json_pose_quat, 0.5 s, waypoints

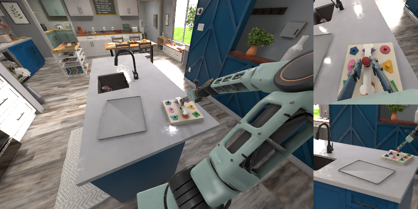R 552 -260 132, 64 10 -76, 17 -99 1, 30. Base. Head -16 41. Camera -1 113 630, 73 -20 -65, -27 -96 0
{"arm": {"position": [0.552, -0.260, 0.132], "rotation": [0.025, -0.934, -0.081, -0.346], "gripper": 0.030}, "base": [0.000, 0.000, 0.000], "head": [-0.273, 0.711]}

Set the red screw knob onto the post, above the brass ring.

{"arm": {"position": [0.552, -0.260, 0.133], "rotation": [0.028, -0.936, -0.080, -0.341], "gripper": 0.000}}
